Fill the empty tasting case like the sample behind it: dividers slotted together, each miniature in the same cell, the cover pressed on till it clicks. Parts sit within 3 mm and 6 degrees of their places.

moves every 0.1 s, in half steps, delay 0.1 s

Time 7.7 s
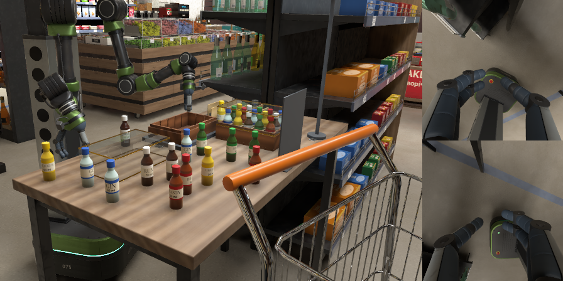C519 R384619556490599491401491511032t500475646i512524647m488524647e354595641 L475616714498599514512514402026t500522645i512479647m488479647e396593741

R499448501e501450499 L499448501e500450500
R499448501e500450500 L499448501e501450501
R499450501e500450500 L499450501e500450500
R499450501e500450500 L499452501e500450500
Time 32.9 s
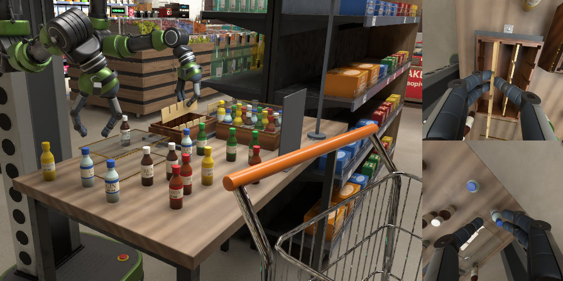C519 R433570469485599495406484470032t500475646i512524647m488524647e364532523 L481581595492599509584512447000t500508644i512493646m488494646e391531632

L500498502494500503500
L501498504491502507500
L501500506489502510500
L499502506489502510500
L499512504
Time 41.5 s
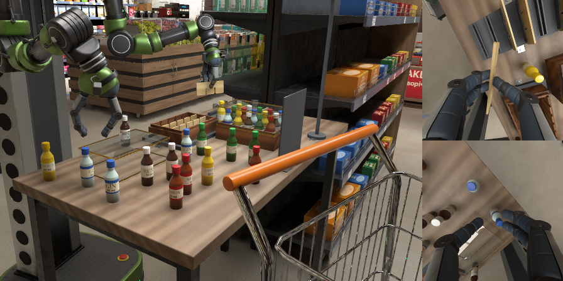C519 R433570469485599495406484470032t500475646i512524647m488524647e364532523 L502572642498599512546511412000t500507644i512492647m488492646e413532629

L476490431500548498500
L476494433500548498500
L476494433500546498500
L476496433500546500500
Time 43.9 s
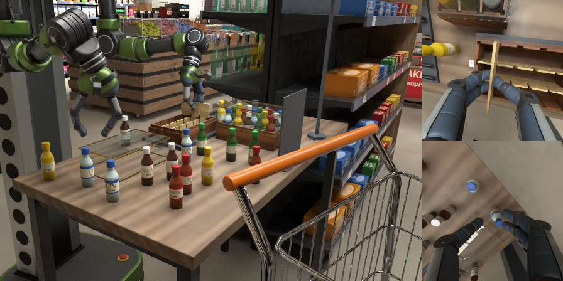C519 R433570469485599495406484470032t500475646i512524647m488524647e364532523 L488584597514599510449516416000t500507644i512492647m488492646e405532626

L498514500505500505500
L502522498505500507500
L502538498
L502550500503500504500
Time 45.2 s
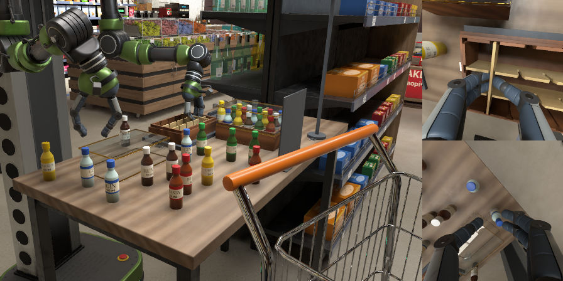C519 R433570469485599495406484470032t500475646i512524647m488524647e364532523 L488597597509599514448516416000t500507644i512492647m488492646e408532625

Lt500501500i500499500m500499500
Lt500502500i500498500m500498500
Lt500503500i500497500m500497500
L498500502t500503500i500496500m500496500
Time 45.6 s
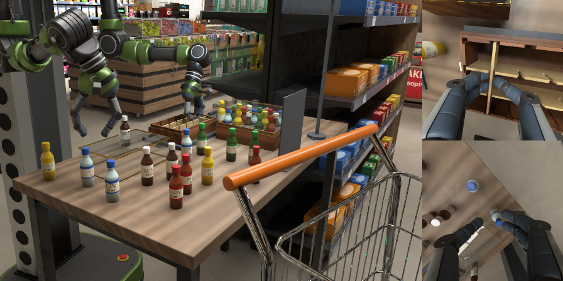C519 R433570469485599495406484470032t500475646i512524647m488524647e364532523 L488597597509599514448516416003t500509645i512490647m488489646e408532625

Lt500512500i500488499m500489500
Li500487499m500491500
Li500491499
Li500497500
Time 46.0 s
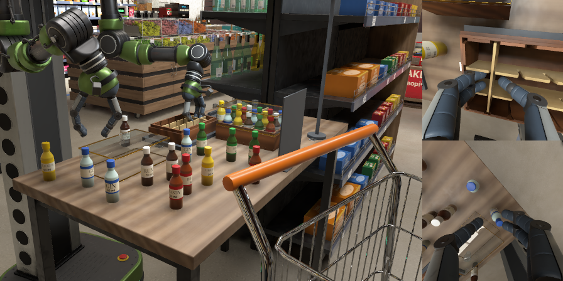C519 R433570469485599495406484470032t500475646i512524647m488524647e364532523 L488597597509599514448516416024t500521645i512479646m488480646e408532625

Li500500501
hold
L500498500
L500494500
L500488500
L498474500
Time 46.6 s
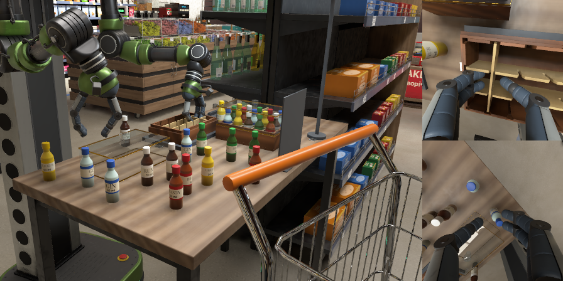C519 R433570469485599495406484470032t500475646i512524647m488524647e364532523 L488597597509599514448516416026t500522645i512479647m488479646e409532625

L498462502
L500452502500498500500i500501500
L503448508500494500500
L513442522500482500500
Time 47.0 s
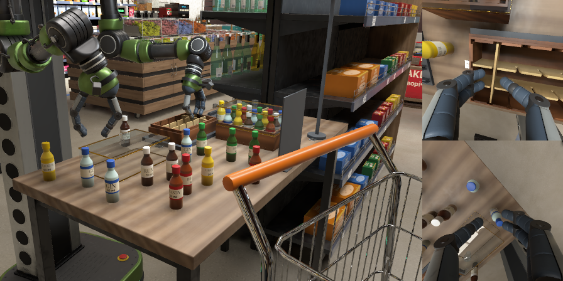C519 R433570469485599495406484470032t500475646i512524647m488524647e364532523 L488590597509599514448516416026t500522645i512479647m488479646e408532625

L526440539498470500500
L535448550498462500500
L538460553498456500500
L538474555500456500500
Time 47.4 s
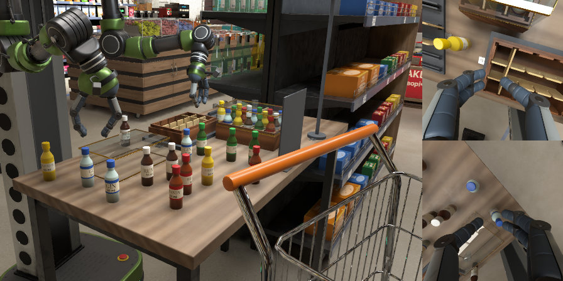C519 R433570469485599495406484470032t500475646i512524647m488524647e364532523 L493580604507599514464515408025t500522645i512479647m488479646e410532625

L538482555500454500500
L538486555500454500500
L538490555498454500500
L538492555498456500500
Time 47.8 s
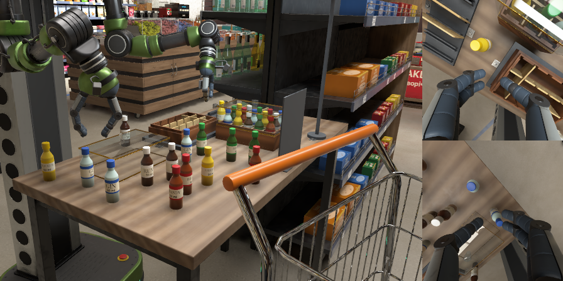C519 R433570469485599495406484470032t500475646i512524647m488524647e364532523 L500577613502599515492515401025t500522645i512479647m488479646e414531626

L538494557500456498500
L538496557500456498500
L538498557500454500500
L538498555500454500500
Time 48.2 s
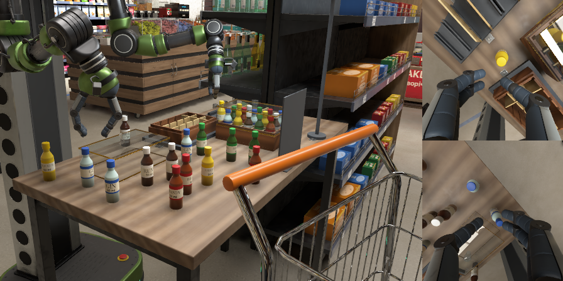C519 R433570469485599495406484470032t500475646i512524647m488524647e364532524 L507576623498599514519514403025t500522645i512479647m488479646e419531627

L538500555500456500500
L538502555500456498500
L538504555500456498500
L538504555500454498500
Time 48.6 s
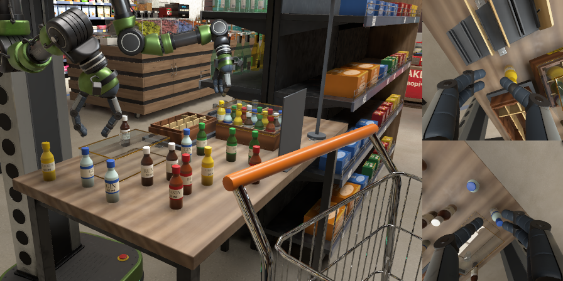C519 R433570469485599495406484470032t500475646i512524647m488524647e364532524 L514577633494599512545513412025t500522645i512479647m488479646e424530629

L536508555500454500500
L536512555500456500500
L536520555500456500500
L538530555500456498500
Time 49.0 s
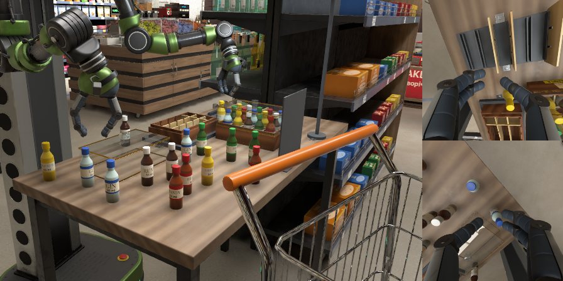C519 R433570469485599495406484470032t500475646i512524647m488524647e364532524 L521579643491599509568513428025t500522645i512479647m488479646e429528632

L536544551500458498500
L525550537500470498500
L513548522500482498500
L503532508
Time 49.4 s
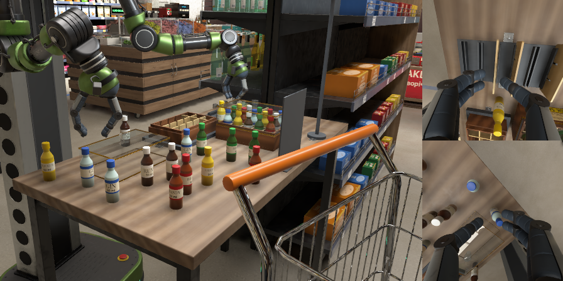C519 R433570469485599495406484470032t500475646i512524647m488524647e364532524 L528588652489599506583513446025t500522645i512479647m488479646e435526635

hold
hold
hold
hold
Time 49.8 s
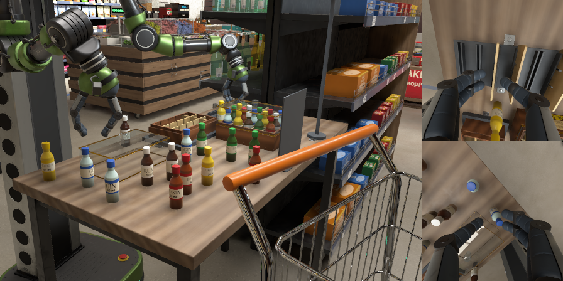C519 R433570469485599495406484470032t500475646i512524647m488524647e364532524 L528590652490599506584512447025t500522645i512479647m488479646e435526635

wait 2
L498514500t500496500i500505500m500505500
L496530501
L496538501t500496500i500505500
L496534499t500496500i500506500m500505500
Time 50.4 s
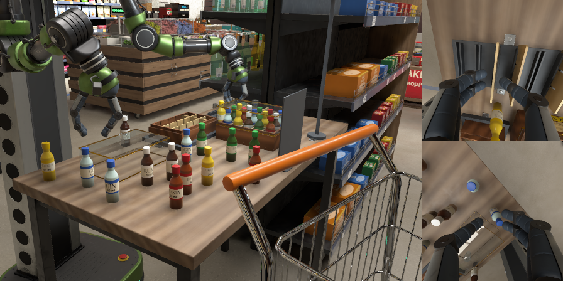C519 R433570469485599495406484470032t500475646i512524647m488524647e364532524 L528592652490599506584512447020t500519645i512483647m488482646e435526635

L498524500t500496500i500505500m500505500
L498516500t500496500i500506500m500505500
Lt500496500i500506500m500505500
Lt500496500i500506499m500505500
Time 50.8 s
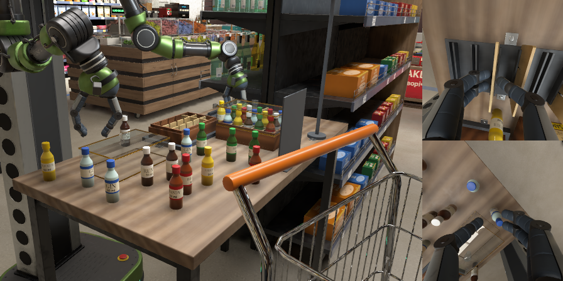C519 R433570469485599495406484470032t500475646i512524647m488524647e364532524 L527597652490599506584512447009t500514645i512489647m488487647e436526635

Lt500496500i500506499m500505500
L498496498t500496500i500504500m500505500
L498480498t500497499i500503499m500503499
L498460498502502500500t500488493i500510494m500509495
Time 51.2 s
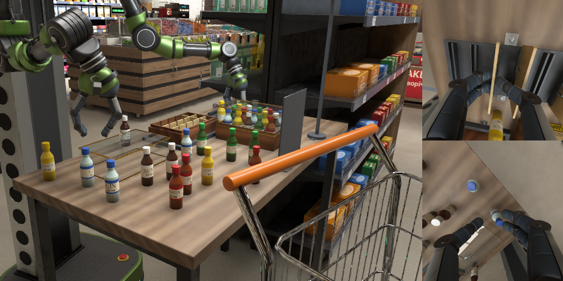C519 R433570469485599495406484470032t500475646i512524647m488524647e364532524 L527598652490599506584512447001t500511646i512493647m488492647e436526635

L493426493502506500500t500479488i500517490m500516491
L485404482500512500500t500477487i500519490m500517491
L473400465500524500500t500479488i500518491
L463412451500534500500
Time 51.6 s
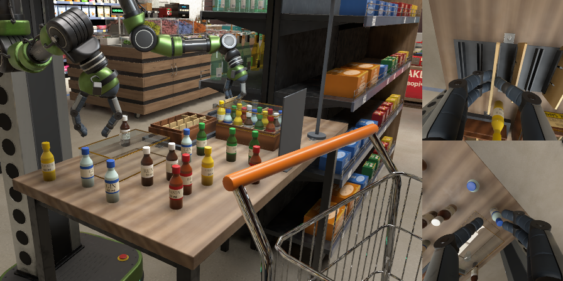C519 R433570469485599495406484470032t500475646i512524647m488524647e364532524 L527587651490599507582512444000t500509644i512494646m488494646e434527634

L455432440500542500500
L455448438500544498500
L453462438500544498500
L453470440500544500500
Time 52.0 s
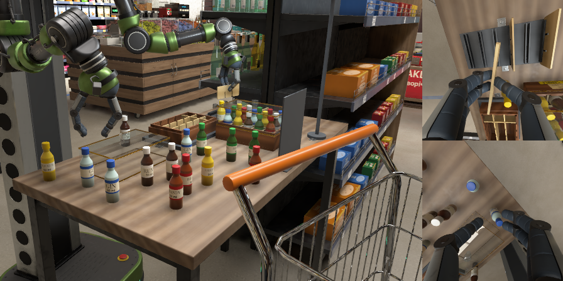C519 R433570469485599495406484470032t500475646i512524647m488524647e364532524 L519573640494599510565511424000t500509644i512494646m488494646e426529631

L453478438500544500500
L453482438500544500500
L453486438500544498500
L453488438500546498500
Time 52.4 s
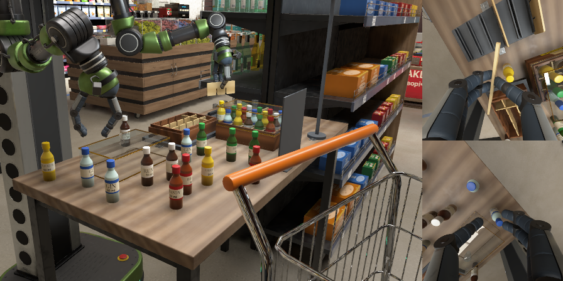C519 R433570469485599495406484470032t500475646i512524647m488524647e364532524 L512569630497599512545512411000t500509644i512494646m488494646e422530629

L453490440500544498500
L453492440498544500500
L455494440498544500500
L453496438500544500500
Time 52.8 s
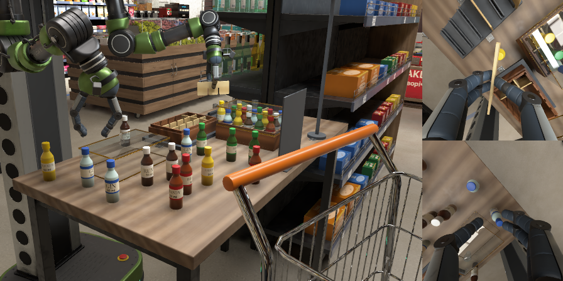C519 R433570469485599495406484470032t500475646i512524647m488524647e364532524 L504568619501599512519511402000t500509644i512494646m488494646e416531627

L453498440500544498500
L453500440500544498500
L453502440500544498500
L453504440500544500500
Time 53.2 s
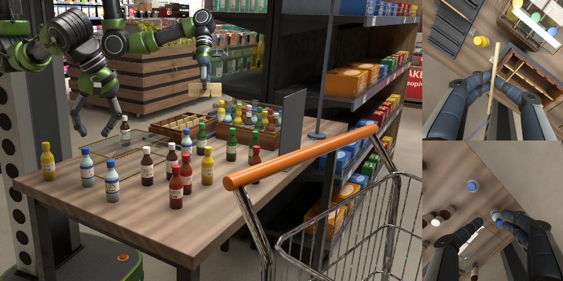C519 R433570469485599495406484470032t500475646i512524647m488524647e364532523 L496567608506599511492512401000t500509644i512494646m488494646e411532626

L453510440500544500500
L455516440500544498500
L455532442498542498500
L458546445498540498500
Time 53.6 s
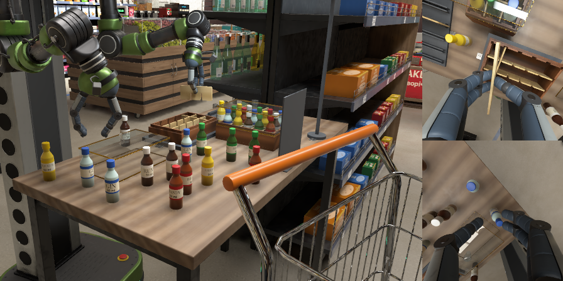C519 R433570469485599495406484470032t500475646i512524647m488524647e364532523 L488569597509599510465512407000t500509644i512494646m488494646e407532626

L468552460500530500500
L481550478500518500500
L491532493
L496516499
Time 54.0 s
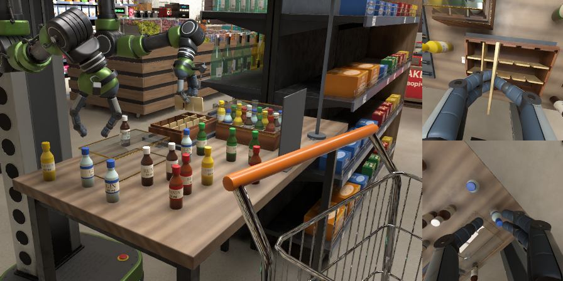C519 R433570469485599495406484470032t500475646i512524647m488524647e364532523 L482579589512599508447513416000t500509644i512494646m488494646e404532627

hold
hold
hold
L500514502500496498500
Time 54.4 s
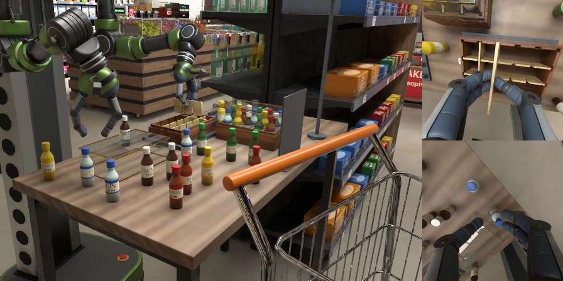C519 R433570469485599495406484470032t500475646i512524647m488524647e364532523 L482580589512599507447512416000t500509644i512494646m488494646e403532627

L502530502501494496500
L501532504
L498522502
L496512503500500502500
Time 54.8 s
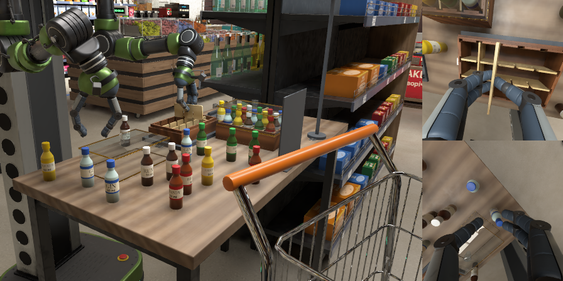C519 R433570469485599495406484470032t500475646i512524647m488524647e364532523 L483584589513599508449514415000t500509644i512494646m488494646e403532627

L496510503503500504500t500480489i500519490m500517491
L500514500505500507500
L502522500505500507500
L502538498503500506500
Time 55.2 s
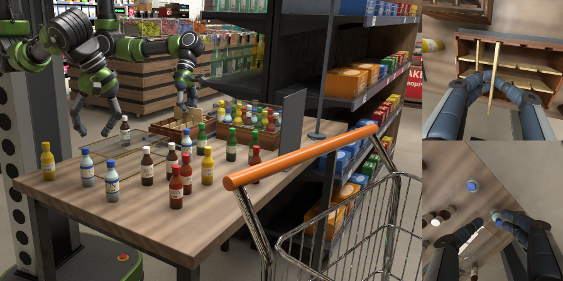C519 R433570469485599495406484470032t500475646i512524647m488524647e364532523 L482587589510599510449514415000t500509644i512494646m488494646e403532627

L500552500503500504500
L498548500
L498532500
L498518500
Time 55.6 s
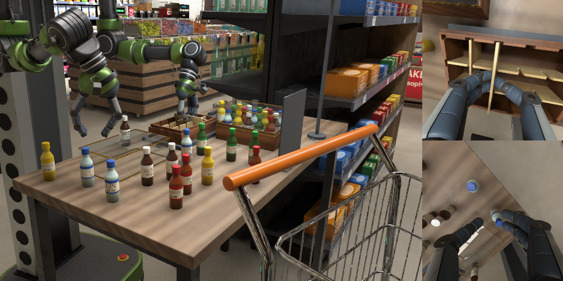C519 R433570469485599495406484470032t500475646i512524647m488524647e364532523 L483595589508599512449514415000t500509644i512494646m488494646e406532626

L498510500
hold
hold
hold
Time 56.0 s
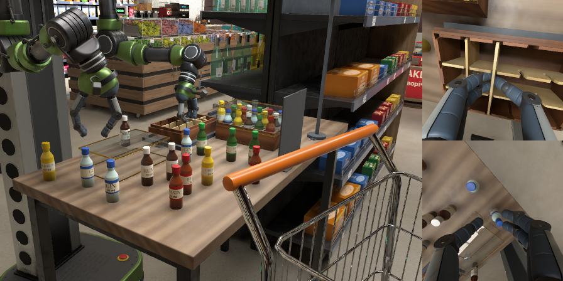C519 R433570469485599495406484470032t500475646i512524647m488524647e364532524 L483597589508599512449514415000t500509644i512494646m488494646e406532626

Lt500485493i500515493m500513494
Lt500495498i500505498m500505498
Lt500501500i500499500m500499500
Lt500502500i500498500m500498500
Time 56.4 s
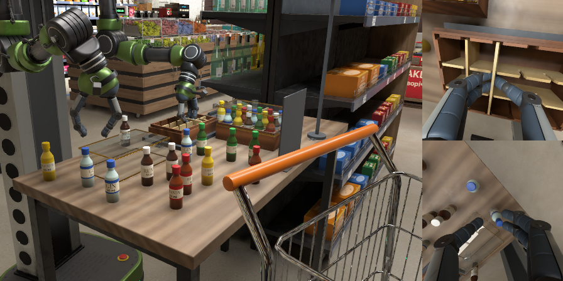C519 R433570469485599495406484470032t500475646i512524647m488524647e364532523 L483597589508599512449514415000t500510644i512494646m488493646e406532626

Lt500503500i500497500m500497500
Lt500503500i500496500m500496500
Lt500511500i500487500m500489500
L500500502t500508500m500489500
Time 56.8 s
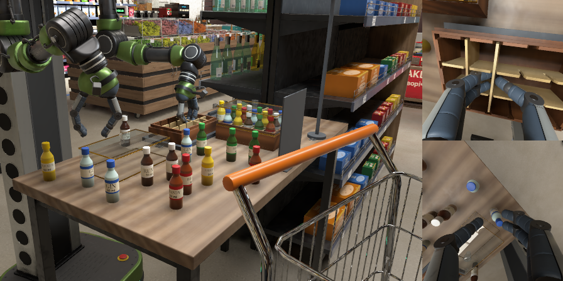C519 R433570469485599495406484470032t500475646i512524647m488524647e364532523 L483597589508599512449514415007t500514644i512490646m488489646e406532626

Lt500506501
hold
hold
Lm500499501
L498498500i500498501
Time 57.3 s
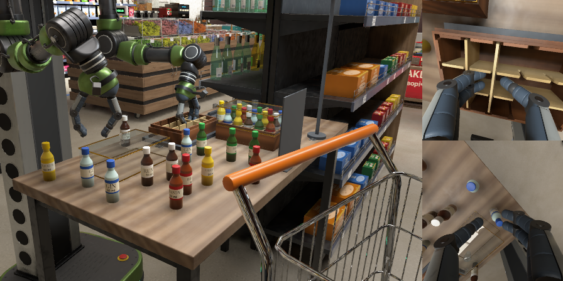C519 R433570469485599495406484470032t500475646i512524647m488524647e364532523 L483597589508599512449514415025t500522645i512480646m488480646e406532626

L498494500
L498488500
L498474502
L498462502
L501452504500498500500
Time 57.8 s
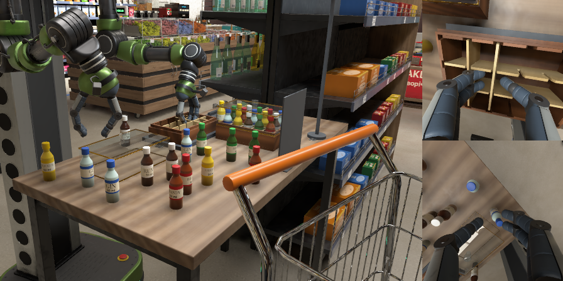C519 R433570469485599495406484470032t500475646i512524647m488524647e364532523 L483595589508599512449514415026t500522645i512479647m488479647e406532626

L503448508500494500500i500501500
L517440522500484500500
L534436538500472500500
L547444550498462500500
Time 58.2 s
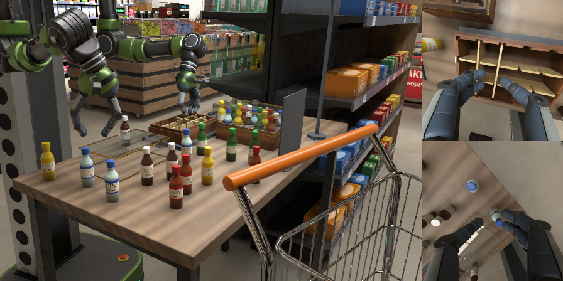C519 R433570469485599495406484470032t500475646i512524647m488524647e364532523 L484586590508599512452514413026t500522645i512479647m488479647e406532626

L552460555498456500500
L553474559500454500500
L555482559500454500500
L553488559500456500500
